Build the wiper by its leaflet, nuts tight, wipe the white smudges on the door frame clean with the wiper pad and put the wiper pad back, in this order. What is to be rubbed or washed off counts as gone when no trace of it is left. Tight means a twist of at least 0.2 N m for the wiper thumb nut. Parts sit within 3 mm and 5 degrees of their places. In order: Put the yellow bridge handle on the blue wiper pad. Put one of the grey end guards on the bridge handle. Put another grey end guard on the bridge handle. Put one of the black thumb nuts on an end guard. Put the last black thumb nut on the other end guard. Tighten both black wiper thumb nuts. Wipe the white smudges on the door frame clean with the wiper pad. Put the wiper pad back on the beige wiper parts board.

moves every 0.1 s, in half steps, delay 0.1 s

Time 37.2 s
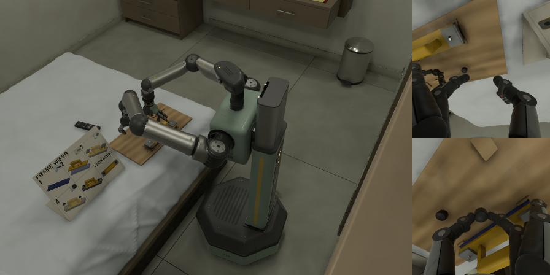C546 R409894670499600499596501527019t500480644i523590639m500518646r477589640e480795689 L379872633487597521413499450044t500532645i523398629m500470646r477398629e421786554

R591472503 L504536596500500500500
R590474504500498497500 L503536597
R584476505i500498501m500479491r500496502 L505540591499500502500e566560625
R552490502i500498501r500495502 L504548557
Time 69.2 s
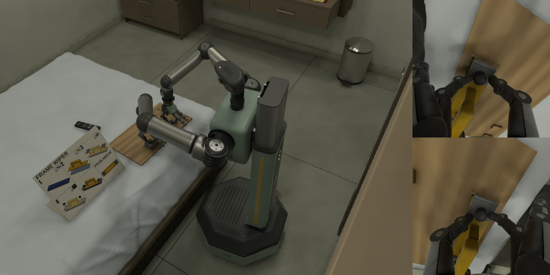C546 R432896671500600500599500512022t500478644i523599633m500518646r477600631e492790699 L403896631500600500400500497025t500521644i523399631m500479646r477400631e421800564

R498498499500462500500i500494505r500494505 L498498499500462500500t500489496i500506505m500518493r500506505
R500498497500486500500i500495504m500483494r500494505 Li500508506m500516494r500506505
R501498498i500497502m500484494r500493505 L501498498t500489496i500504503m500516494r500507505
Rt500509498i500497502m500485495 L502498497499500502500t500489497r500507505
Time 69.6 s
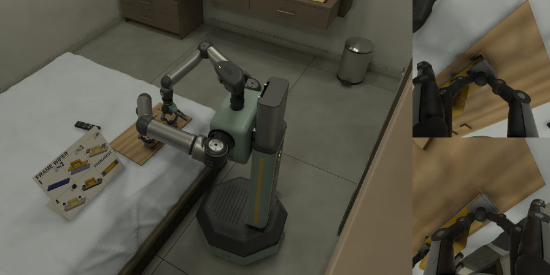C546 R432896671500600500596500529020t500479644i523591638m500517646r477593637e491789699 L402896631500600500402500480020t500519644i523410639m500482645r477406637e421802563

Rt500508498m500487496r500496503
Rt500507498i500497502r500498501 L501496498500500500500i500501500r500505503
Rt500506498m500489496
R500498500502508501500t500504499m500492497 L501498498500508500500t500491497m500513496r500503502
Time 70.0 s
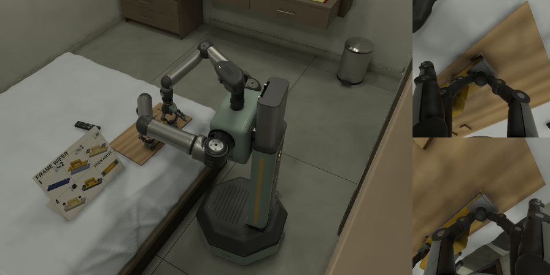C546 R432896671500600500596500529020t500479644i523589640m500518646r477588641e491789699 L402896631500600500402500480020t500519644i523412641m500481645r477412641e421801564

R500500500502546501500t500503499m500493498r500498501e497508500 L501498498500546500500t500492497m500512496r500503502
R500502500500588500500t500502499i500501499m500494498 L503498500500590500500t500493498m500511497r500503502
R501500498499608502500i500502498 L503498500500610500500t500494498r500501500
R503500500499614502500 L503498500500614500500m500510497e512468511
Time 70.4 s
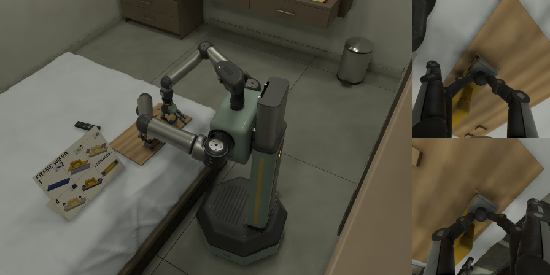C546 R432896671500600500599500485022t500479644i523587641m500518646r477586641e492792700 L402896631500600499403500524021t500519644i523416643m500481646r477416643e422798565

R503500500500614500500t500504499i500499501m500491497r500499500e499520504 L504498498501614498500t500495498m500509497r500500499
R503500500500614500500t500504499i500497502m500493498 L504498498501614498500t500496499i500496497m500506498r500501501
R503500500500612500500t500502500i500498501m500498500 L501498498502612501500t500498500i500498499m500502500r500501501
R504500501500606500500t500500499i500500499m500501500r500501500 L501498498502608501500t500499500i500499500m500499500r500500501
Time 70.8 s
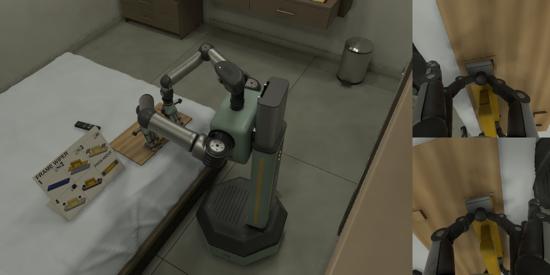C546 R432896671499600500554500416022t500478644i523587641m500518646r477585642e493797702 L403896631500600500455500589021t500520645i523417644m500481646r477416642e425791567

R506500499500572500500t500499500i500502499m500501500 L501498498500574500500t500500499
R504500498500530500500i500502499m500501500 Lt500501500m500499500e499508502
R501498498500468500500t500499500m500501500 L501498498500466500500m500499500r500499499
R500496497501414498500t500499500m500501500e491480489 L501500496500414500500t500503500i500497498m500498500r500496497
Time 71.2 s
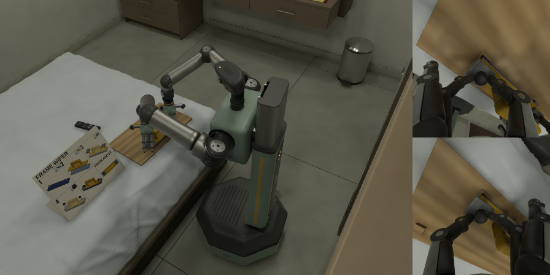C546 R433896671499600500517500401025t500477644i523588640m500520646r477586641e494799703 L403896631500600500493500600025t500521645i523416643m500479646r477415643e425791567

R498496496500390500500 L501498498500390500500
R500498497500388500500i500503498m500502500r500504497 L500498497500386500500i500496498m500499500
R500498497500388500500i500508494m500502500r500509494e492478487 L501498498500386500500i500493496e492528497
R498498499500388500500t500499500i500514489m500499500r500516488 L501498498500386500500t500499500i500484488m500501500r500481486
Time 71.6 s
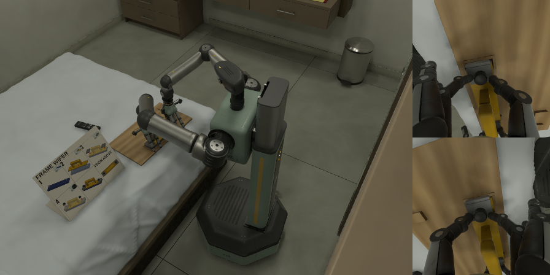C546 R432896671500600500583500444027t500476645i523589639m500521646r477588641e492793701 L403896631500600500423500564029t500524645i523412641m500477646r477417644e422797565

R498496499500388500500t500502500i500511491m500496499r500513490 L501498498499388502500t500500501
R500498500500394500500t500506498i500504497m500490497r500505496 L501500498500392500500t500496499i500490492m500506498r500484488e497518500
R501498498500426500500t500502500i500503497m500501500r500503497 L501498498500426500500t500492498i500499499m500513496r500496496
Rm500498500 Lt500487495i500505504m500519493r500503503e504496508
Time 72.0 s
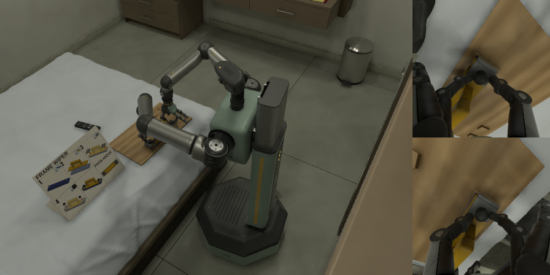C546 R432896671500600499597500523023t500478644i523600631m500519646r477600631e491789699 L403896631500600500401500486023t500521644i523399631m500481645r477400632e421800564

R500498500502534501500t500505499i500499501m500492498r500500499e497504498 L501500498500534500500t500489496i500507506r500507505
R503498500502586501500t500510497i500496504m500483494r500494505 L501498498500586500500t500489496i500506505m500516494r500506505
R501498498500608500500t500511496i500494505m500482493 L501496498500610500500t500490497i500506505r500507505
R503498500500612500500t500511496i500494505m500483493r500494505 L503496500500614500500i500506504m500515495r500507504
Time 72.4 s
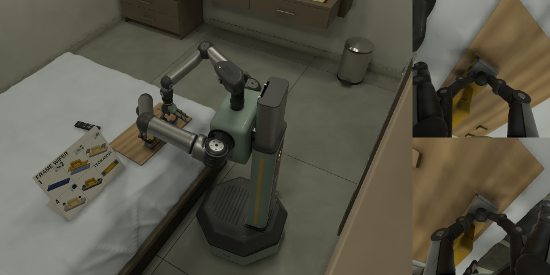C546 R432896671500600500597500475020t500479644i523598633m500517646r477598633e492792700 L403897631500600499406500534020t500520644i523406637m500482645r477407637e423796565

R502498497502614501500t500510497i500494505m500485495r500494505e500524507 L503496500502614501500r500506504
R502498497502612501500t500507498i500496503m500489496r500496503 L501498498503614500500t500492498i500502501m500511497
R502498497499612502500t500502499i500500499m500496499r500501500 L502498497501614498500t500498499i500498499m500504499r500498499
R504498498499606502500t500499500i500503497m500501500r500503498e503520507 L501498498500606500500t500501500i500497498m500500499r500497498
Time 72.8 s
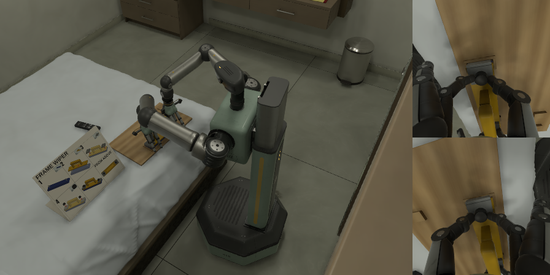C546 R432896671500600500554500416020t500479644i523593637m500517646r477593637e493797703 L402896631500600500455500589021t500520644i523411640m500482646r477412640e426790567

R503498500500574500500i500501499r500502498 L501498498500574500500e505496506
Rt500499500i500502498m500501500r500503498 Lt500501500m500500499
R500498497500468500500r500502498 L500498497502466501500m500500499
R500496497500414500500t500499500i500504497 L502498497500414500500
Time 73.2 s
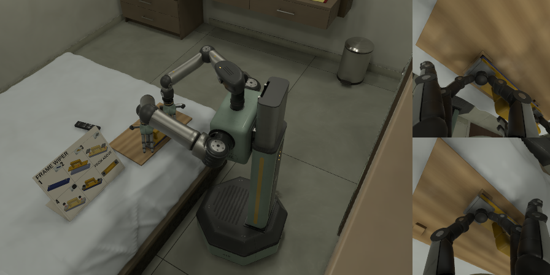C546 R432896671500600500517500401024t500478644i523589640m500520646r477595636e493798703 L402896631500600500493500600024t500522644i523411640m500480645r477409638e426789567

R501498498500390500500i500506496e492480490 L502498497500390500500
R500498500501388498500m500500499 L500498497499386502500
R498498499500388500500 L500498497500386500500t500500499
R500498497500388500500t500500501i500510491m500501500r500507495e494480488 L501500498500386500500t500500501i500486489m500496502r500488491
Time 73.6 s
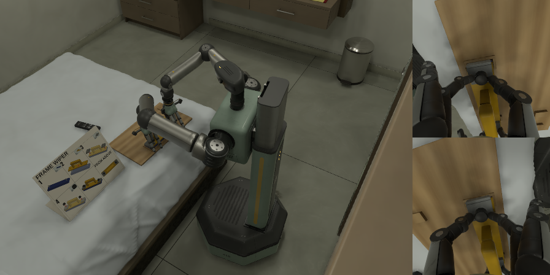C546 R432896671500600500582500443025t500477644i523593637m500520646r477596634e492794701 L403896631500600500423500564025t500522644i523411640m500480645r477409638e423796565

R501498498500386500500t500499501 L501500498500386500500t500499500m500500501r500489491e496528502
R498498499500394500500t500502500i500507494m500495499r500504497 L503498500500392500500t500494498i500490492m500508498r500495496
R498498499500428500500t500507498i500502498m500487497r500496503 L501496498500426500500t500489496i500501500m500517494r500502502e499512502
Rt500512496i500498502m500481493r500494505 Lt500488496i500507505m500518494r500505504e504494508
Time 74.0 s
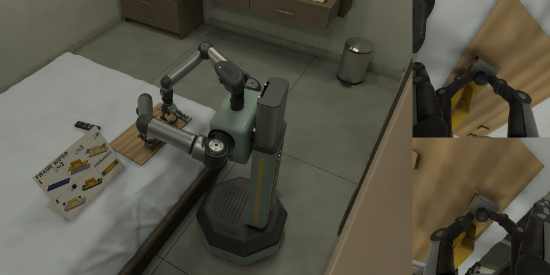C546 R432896671500600500598500519025t500477645i523598633m500520646r477602630e491789699 L403896631500600500401500489022t500521644i523400631m500480645r477403634e421801564

R501498498502532501500i500494504r500494505 L501498498500534500500r500505504
R501498498502586501500t500510497i500494504m500484494r500494505e501514506 L501498498500588500500i500507505r500505504
R503496500499608502500t500509497i500495503m500486495r500493505 L501498498500610500500i500507504r500505503
R503496500499612502500i500493504 L501498498500614500500i500507504
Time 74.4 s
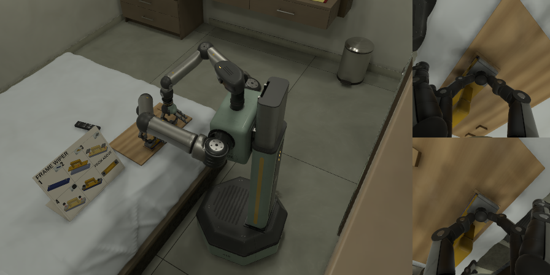C546 R432896671500600500599500485020t500480644i523592638m500517645r477595636e492792700 L403896631500600500403500525020t500519644i523408637m500481645r477408638e423796565

R503498500500612500500t500508498i500493504m500487496r500495503 L501498498500614500500i500507504r500503502
R503498500500612500500t500506498i500496503m500491497e498520503 L502498497502612501500t500492498m500511496r500502502
R503498500500614500500t500502499i500502499m500497499r500501500 L502498497502612501500t500497499i500499500m500504499r500500501
R506498499500608500500t500499500i500505497m500500499r500503498 L502498497500608500500t500500499i500496498m500499500r500499499
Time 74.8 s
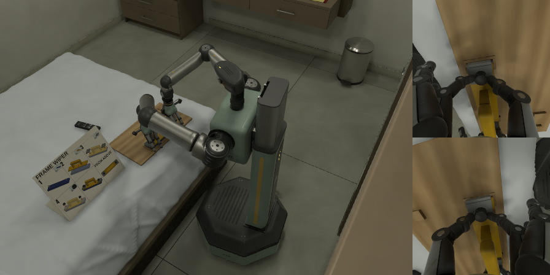C546 R432896671499600500554500416020t500480644i523586641m500518646r477589640e493797702 L403896631500600500455500589021t500520644i523415641m500482645r477411640e426789567

R504498498500572500500 L501498498500574500500t500501500r500499499e506496509
Rt500499500m500500499r500501499 Lm500499500
R500496497500468500500t500499500 L500500497501466498500
R500496497500416500500t500498500m500501500 L501498498500414500500
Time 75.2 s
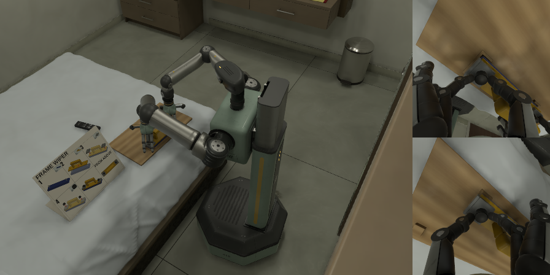C546 R432896671499600500524500403024t500478644i523591638m500520645r477591638e493798703 L403896631500600500486500599024t500521644i523411639m500480646r477411639e426789568

R498498499501390498500e490474486 L500500497500390500500
R500498500501386498500t500499500 L501498498500386500500
R498496499500386500500m500499500 L502498497500386500500t500500499
R500498497500388500500t500500501i500512491m500502501r500511491 L503498500500386500500t500500501i500486490m500498501r500487490e492528497
